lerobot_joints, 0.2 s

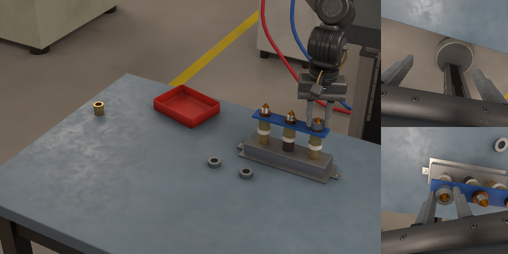R joints 121 1 -128 89 -52 32 -21, 550 -59 1000, 0 0 -100, 34 -94 0, 32. L joints 136 36 -100 140 -72 37 -163, 347 215 1117, 0 0 -100, 0 -100 0, 110. Torso joints 714. Base. Camera 1846 272 1851, -74 -39 -55, -46 89 -1
{"right_j1.pos": 121.2, "right_j2.pos": 0.7, "right_j3.pos": -128.4, "right_j4.pos": 89.4, "right_j5.pos": -52.1, "right_j6.pos": 31.6, "right_j7.pos": -21.2, "right_grip.pos": 29, "left_j1.pos": 135.7, "left_j2.pos": 36.2, "left_j3.pos": -99.8, "left_j4.pos": 140.1, "left_j5.pos": -71.7, "left_j6.pos": 36.9, "left_j7.pos": -163.2, "left_grip.pos": 100, "t1.pos": 714.2, "forward.pos": 0.0, "left.pos": 0.0, "turn_left.pos": 0.0}

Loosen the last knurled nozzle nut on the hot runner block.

{"right_j1.pos": 121.9, "right_j2.pos": 0.4, "right_j3.pos": -129.4, "right_j4.pos": 90.0, "right_j5.pos": -50.7, "right_j6.pos": 31.8, "right_j7.pos": -49.9, "right_grip.pos": 21, "left_j1.pos": 135.9, "left_j2.pos": 36.3, "left_j3.pos": -99.7, "left_j4.pos": 140.2, "left_j5.pos": -71.7, "left_j6.pos": 37.0, "left_j7.pos": -163.1, "left_grip.pos": 100, "t1.pos": 713.8, "forward.pos": 0.0, "left.pos": 0.0, "turn_left.pos": 0.0}
